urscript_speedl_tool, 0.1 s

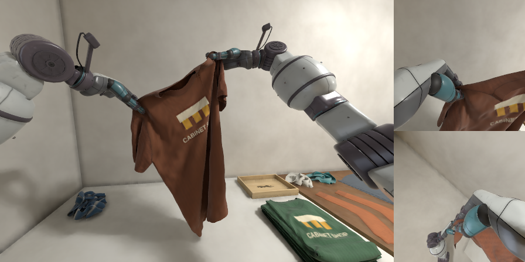R 54 -204 545, -80 18 -57, -58 0 82, 0, tips 21 46 153, 31 61 155, 5 59 153. L -211 -13 507, 66 64 40, 35 21 -91, 0, tips 21 -50 154, 31 -66 156, 6 -64 154. Base. Head -8 8. Camera 566, 0 14 99, 100 0 0

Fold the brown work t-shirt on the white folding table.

speedl(in_tool([-0.015, 0.019, -0.034, -0.36, 0.01, 0.07]), a=5) # right
rq_move(255) # right
set_thumb([0.000, 0.000, 0.000]) # right
set_index([0.000, 0.000, 0.000]) # right
set_middle([0.000, 0.000, 0.000]) # right
speedl(in_tool([0.040, -0.061, -0.054, 0.15, -0.22, 0.05]), a=5) # left
rq_move(255) # left
set_thumb([0.000, 0.000, 0.000]) # left
set_index([0.000, 0.000, 0.000]) # left
set_middle([0.000, 0.000, 0.000]) # left
set_base([0.000, 0.000, 0.00])
set_head([0.00, 0.00])
